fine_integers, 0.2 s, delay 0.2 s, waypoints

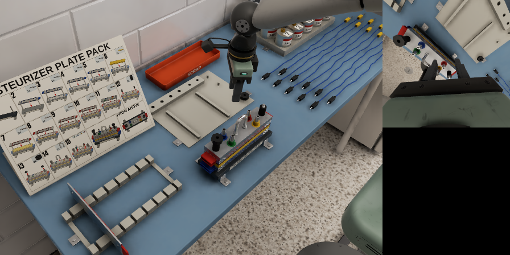R 533 193 1062, 1 0 -100, 76 -65 1, 44. Base. Camera 95 825 1724, 47 -50 -73, -70 -71 4
53301,19318,106246,28502,13119,65,4375,0,0,0

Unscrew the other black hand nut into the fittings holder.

48778,29090,106255,30482,7279,-45,4375,-1,-51,0
